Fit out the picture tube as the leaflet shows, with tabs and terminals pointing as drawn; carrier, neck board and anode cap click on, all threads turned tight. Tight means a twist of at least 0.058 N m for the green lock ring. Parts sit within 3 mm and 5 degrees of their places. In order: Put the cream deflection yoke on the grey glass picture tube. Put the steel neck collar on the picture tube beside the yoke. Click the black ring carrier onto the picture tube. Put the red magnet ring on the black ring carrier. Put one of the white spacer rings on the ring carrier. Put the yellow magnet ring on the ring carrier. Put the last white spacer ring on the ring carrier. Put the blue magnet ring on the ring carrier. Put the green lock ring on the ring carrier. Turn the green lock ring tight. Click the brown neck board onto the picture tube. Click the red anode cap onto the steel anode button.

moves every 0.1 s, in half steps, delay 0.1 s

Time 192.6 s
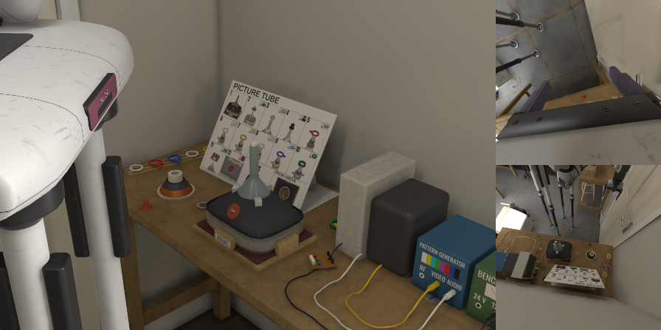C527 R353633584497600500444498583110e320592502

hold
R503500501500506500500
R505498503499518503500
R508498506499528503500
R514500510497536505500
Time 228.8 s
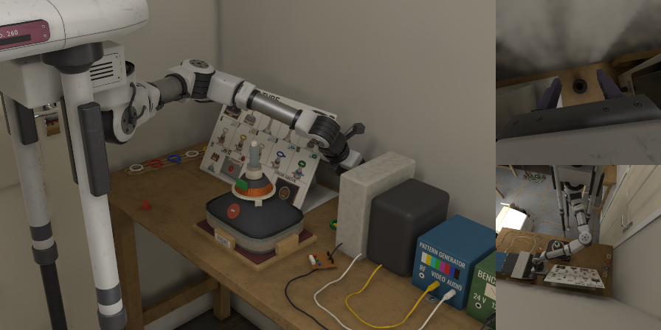C527 R573698623545578543569500428067e466626629

R500552500
R498548501
R498532501
R499516498
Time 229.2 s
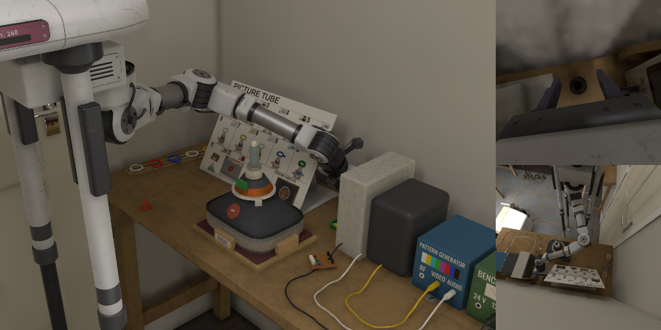C527 R573707623545578543569500427067e466632628

hold
hold
hold
R500520500
R499538498e508516493
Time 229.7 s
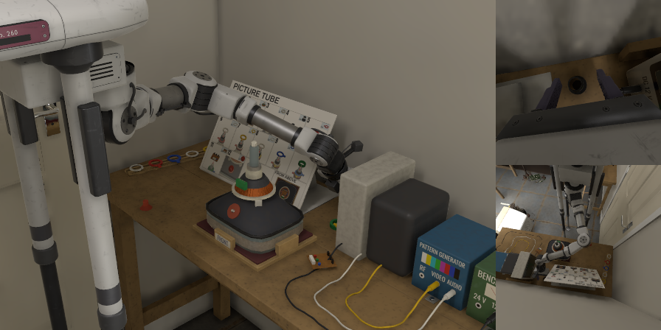C527 R573710623545578543569500427067e467632627

R499542498
R502526499
R500514500
R500508500
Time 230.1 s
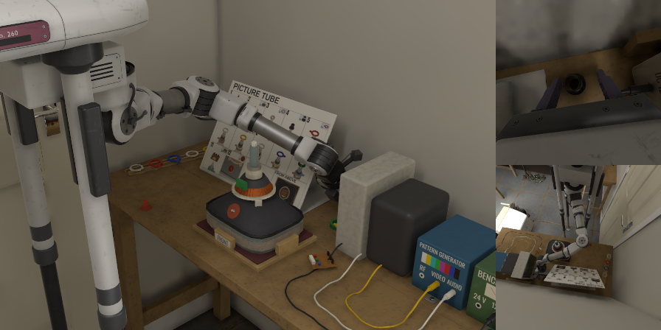C527 R573715623545578543569500427067e468635626

R500506500
hold
hold
R500498500500500500460
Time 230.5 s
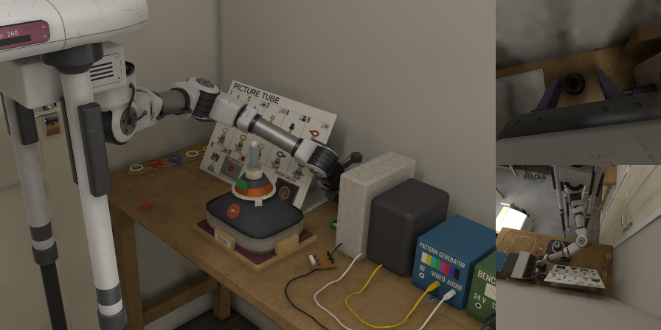C527 R573716623545578543569500427067e468636626

R500498500500500500460
R500500500500500500460
hold
R498500501500500500460
R500500500500500500460
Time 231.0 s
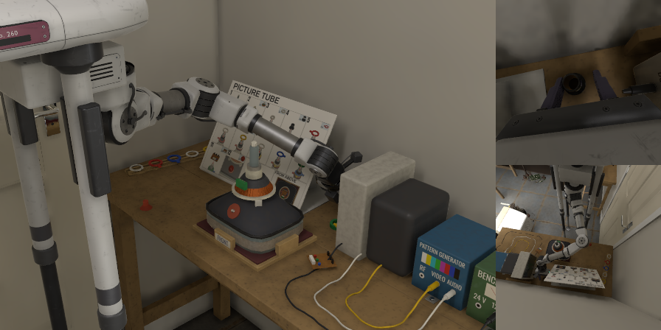C527 R573716623545578543569500427032e468636626

R500500500500500500468
hold
hold
hold
R500474500
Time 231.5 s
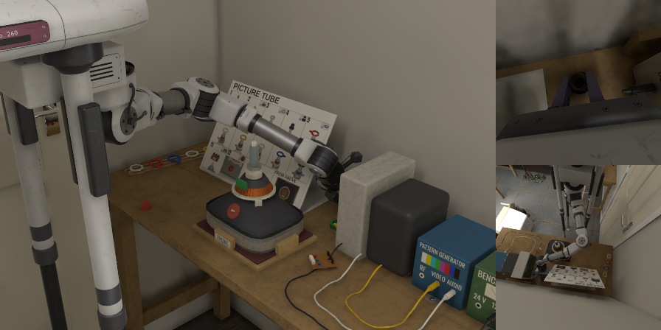C527 R573715623545578543569500427028e468636626

R500446500
R501426502
R500426500
R500428500
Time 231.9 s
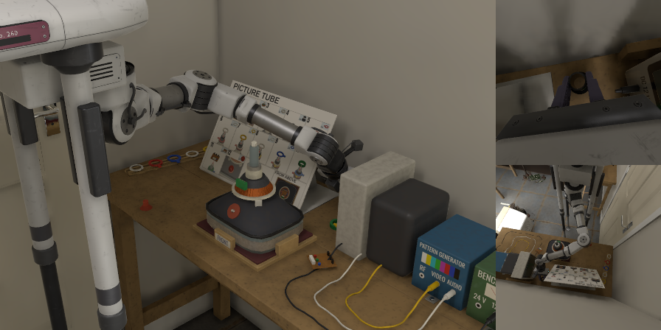C527 R573703623545578543569500427028e466629628

R500426500e494450508
R500426500
R500424500
R499424498501504502500
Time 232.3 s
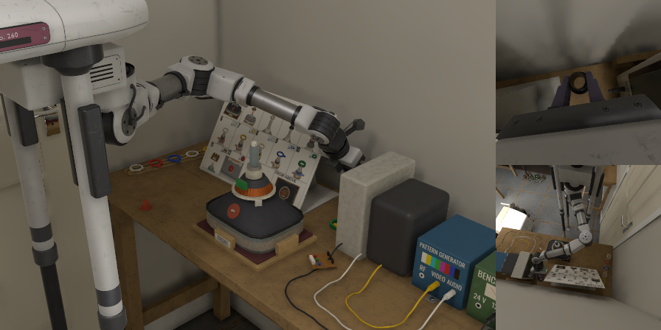C527 R573686623545578543569500427028e465620630

R499418498500510500500
R494404495500518500500
R487392492500524500500
R476388484500532500500
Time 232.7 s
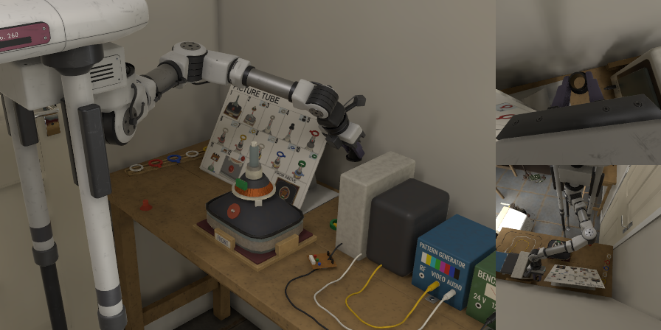C527 R572670622549578538561500420028e459610632

R466392479500536500500
R453402477500538500500
R443412472500540500500e418452513
R435426468500542500500e414466512
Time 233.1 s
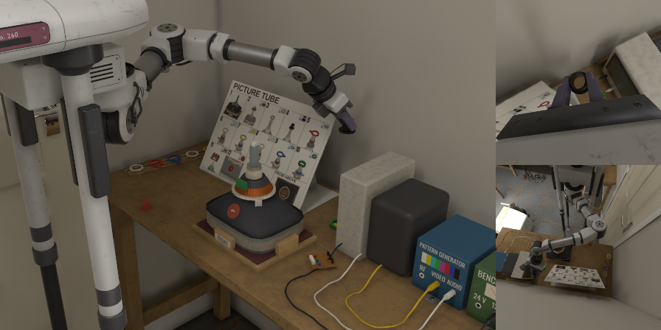C527 R562647616558578522535500406028e445600635

R430436463500542500500
R425448463500540500500
R421456462500540500500
R419464461498542501500
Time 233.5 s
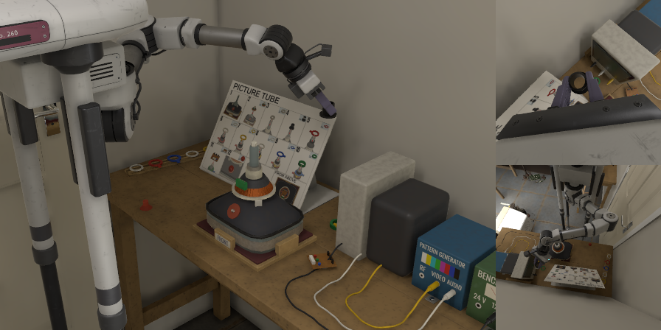C527 R547637608562578505507501400028e427597636

R417472461499542503500
R417480461499542503500
R417486461500542500500
R417492461500542500500
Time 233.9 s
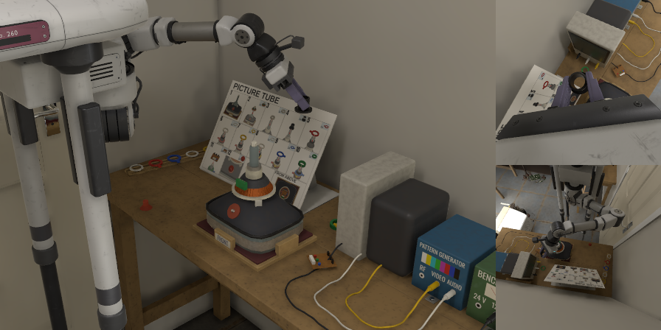C527 R532633601561578489482501402028e411602636

R419498462498540501500
R422506464499540503500
R427512466499542503500
R432520469499542503500
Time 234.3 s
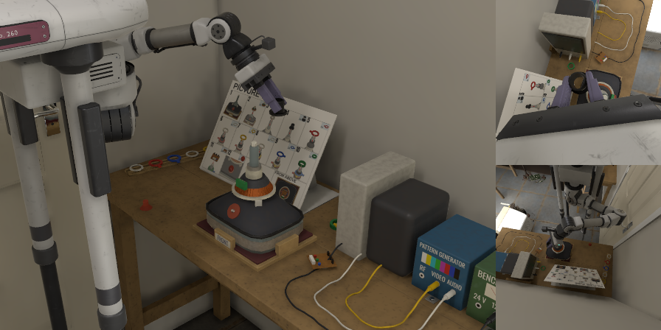C527 R516633594556578473455501411028e400612635

R439528471498542501500
R448540474500540500500
R459546482500538500500
R475546487501532502500
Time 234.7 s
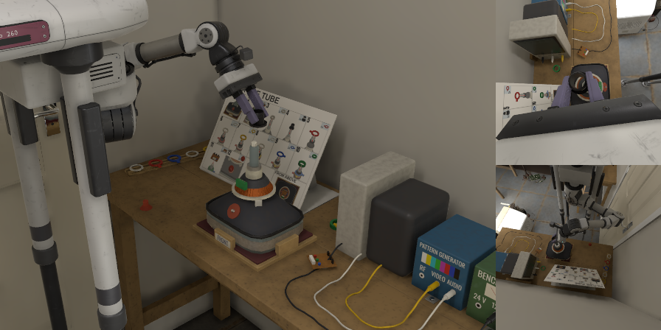C527 R506640589546578458432501426028e395624633

R487538493499522503500
R495522497501512502500
R498508501500504500500
hold
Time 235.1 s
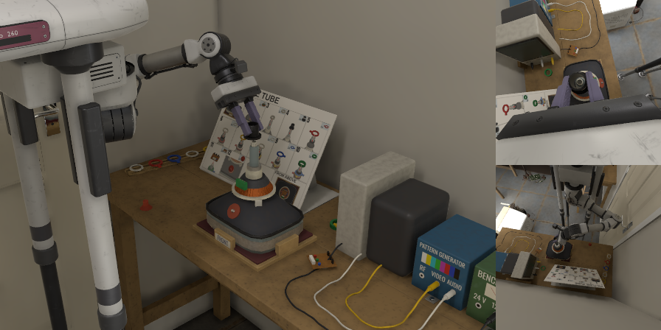C527 R504645588541578453425500434028e396628633

hold
R506516498
R510530497
R507536496
R504530499
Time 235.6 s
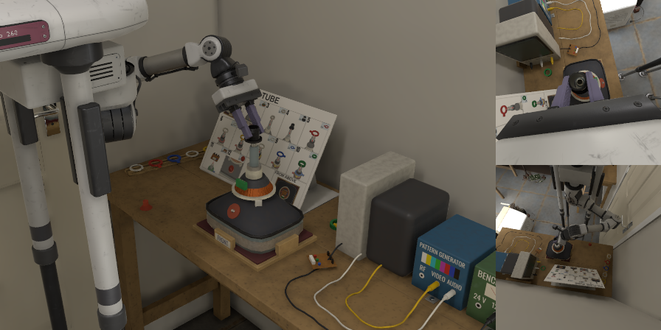C527 R505649588541578453425500434028e396630633

R500528500
R500528500
R500536500
R500540500
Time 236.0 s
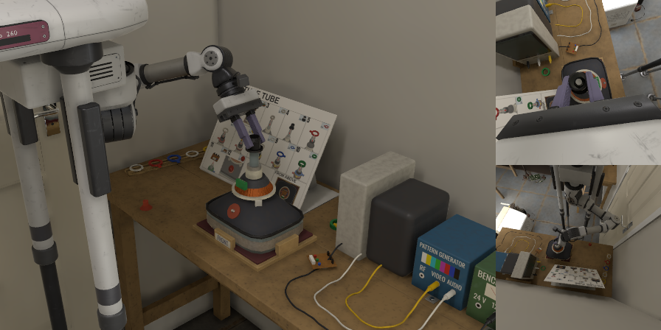C527 R505656587541578453425500434028e395634632

R500538500
R500530500
R503528501
R503530501
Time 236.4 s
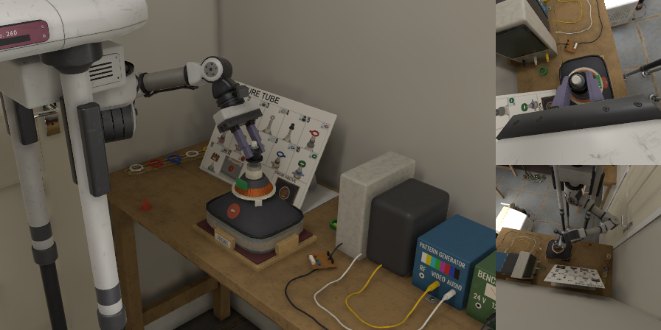C527 R505660587542578453425500434028e394637631

R504534499
R506536498
R505532496
R507530496
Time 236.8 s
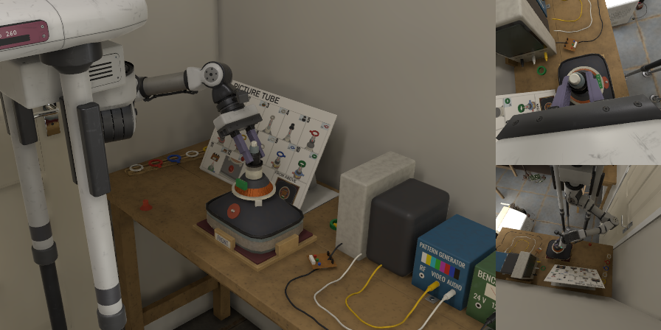C527 R505664587542578453425500434028e394638631

R507532496
hold
hold
R505522496
R502512499
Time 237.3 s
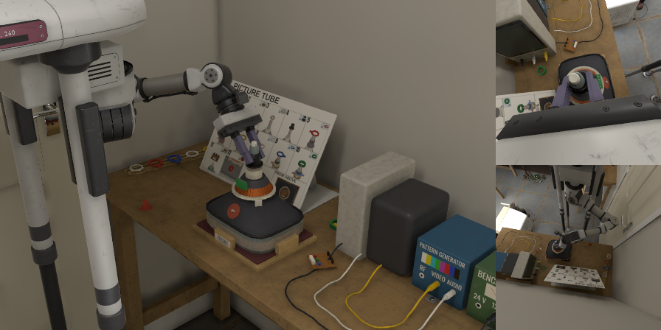C527 R505664587542577453425500434028e394638630

R500504500
R499498503
R499496503
hold
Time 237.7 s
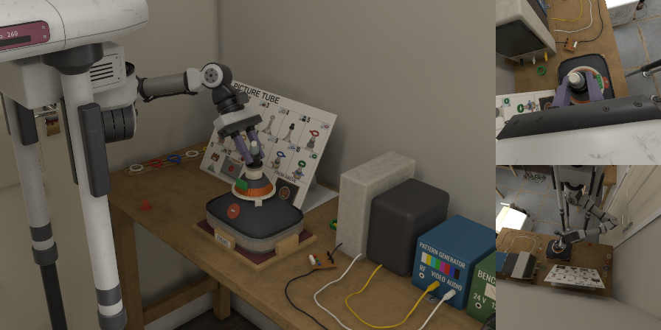C527 R505664587542578453425500434028e393638630

hold
R499496503503500501524
hold
hold
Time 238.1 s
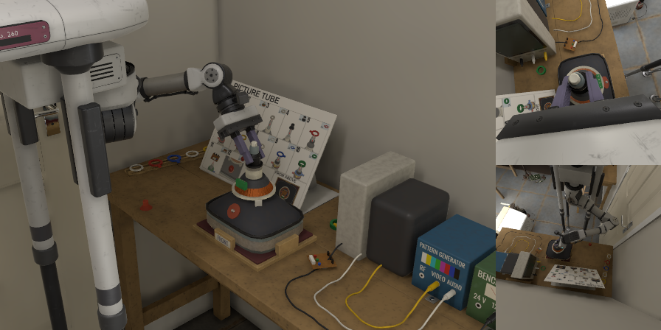C527 R505664587541578453425500434028e393638630

hold
hold
R500500500
hold
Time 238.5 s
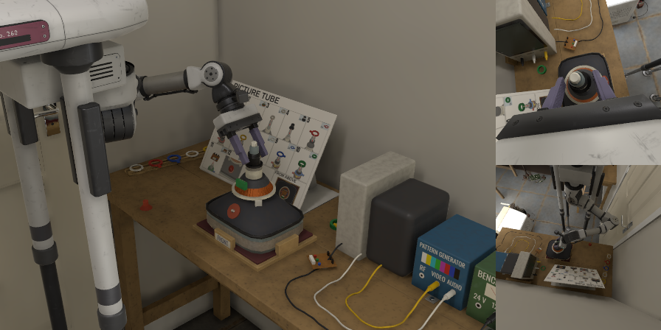C527 R505663588541578454425500434052e393637631

hold
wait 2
R488482510
R480462523500498500500
R478452530500488500500
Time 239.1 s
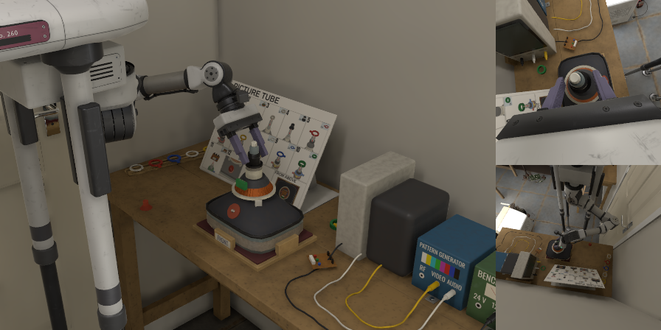C527 R503661589541579454425500434052e392636630

R482456531500478500500
R485452538500468500500
R486442548500462500500
R488436554500460500500
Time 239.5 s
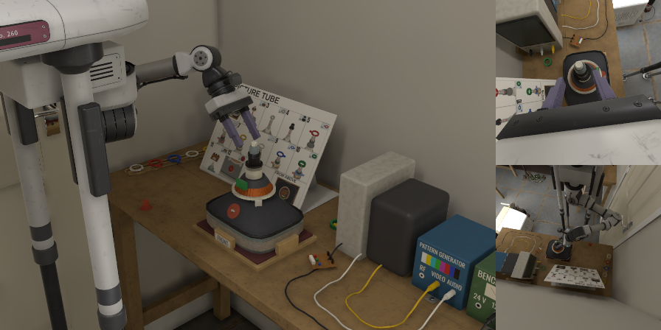C527 R499649598549579463440500420052e384629628

R488436556500460500500
R489436560501460502500
R489436564501460502500
R487438567500460500500
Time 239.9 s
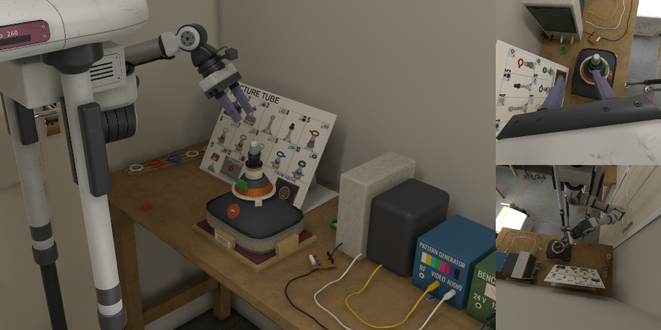C527 R497638608556579476461500408052e378619625

R487442567500460500500
R488444569500460500500
R486448569501460502500
R484450568500460500500
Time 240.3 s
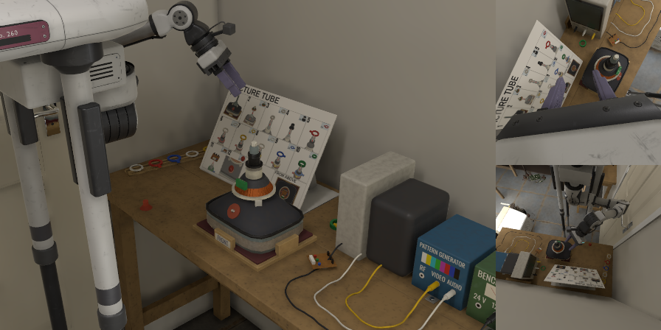C527 R495626622560579493488500401052e374609622

R482454569500458500500
R481458567500460500500
R479462567501460502503
R477468566501460502500
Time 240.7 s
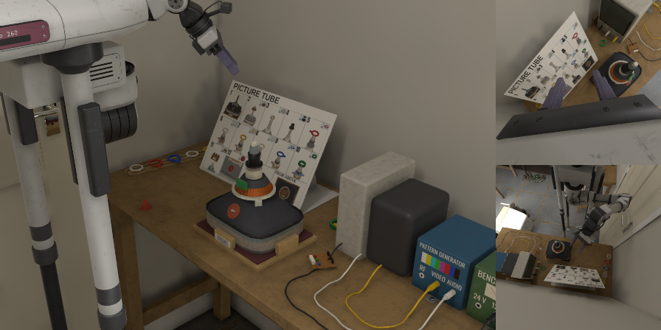C527 R490616637559580512520500402052e371600619

R474472565501460502500
R472478565500460500500
R472482563500458500500
R469486562500458500500
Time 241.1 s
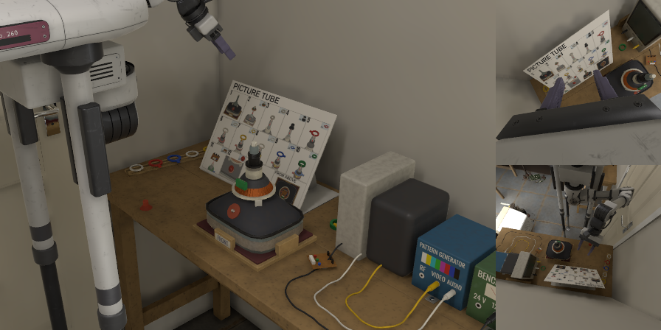C527 R486612649554580525543500410055e370592615

R466490559501460502500
R463498558501460502500
R463504556501460502500
R460508554500460500500
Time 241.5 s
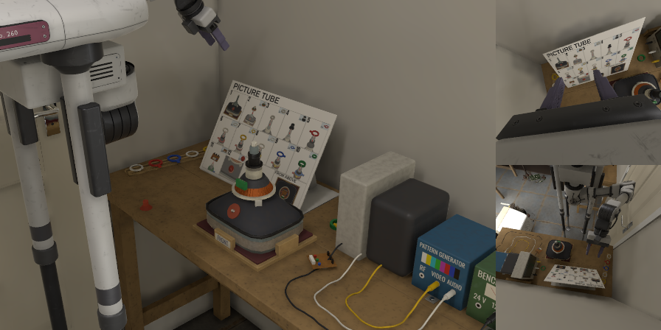C527 R479611660544581539567500426055e369586611

R459512550500460500500e498488492
R457520549500460500500e499510504
R456526547500460500500e501518510
R454532546500458500500e499510504
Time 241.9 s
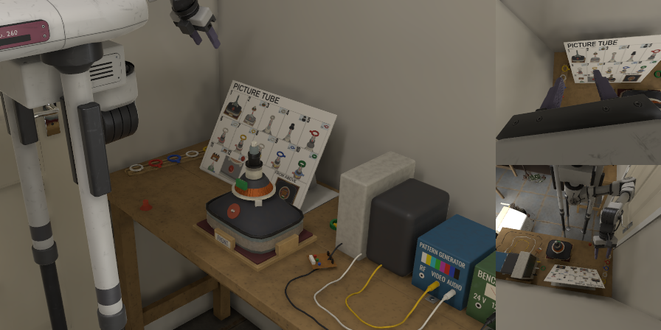C527 R469614672529581551587500450055e369587611

R452536542500458500500
R449542539498460501500
R449548537498460501500
R448554535500460500500
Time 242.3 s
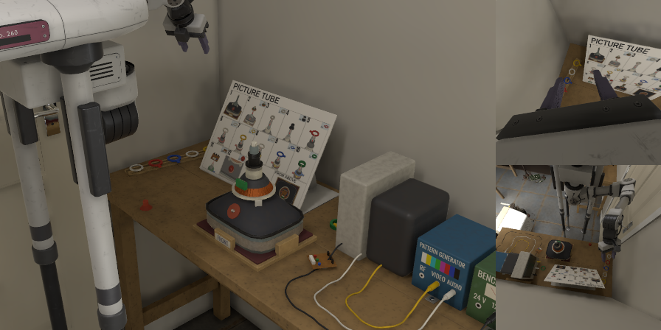C527 R460621679516582556596500473055e369586611

R449560533501460502500
R448566529500460500500
R448572527498460501500
R446578523498460501500
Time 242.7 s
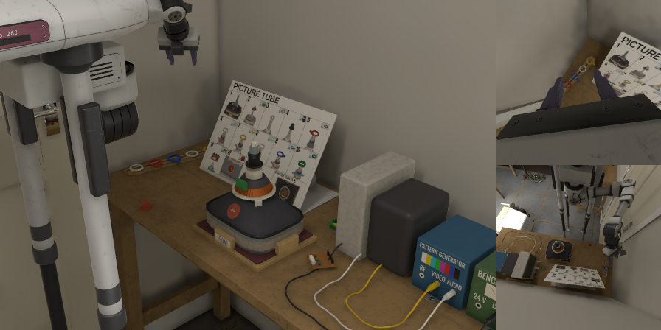C527 R450634685500582558600500501055e369589612

R448584521498460501500
R447590519500460500500
R449594518500460500500
R450600514500460500500
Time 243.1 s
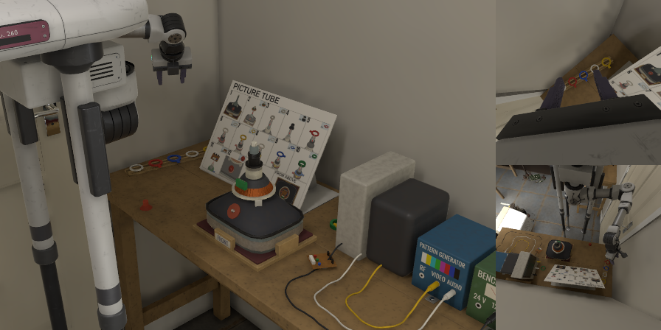C527 R439651690483582555596500529055e369595615

R453606511500460500500
R456608507499460498500
R460610506499462498500
R466612504498462501500
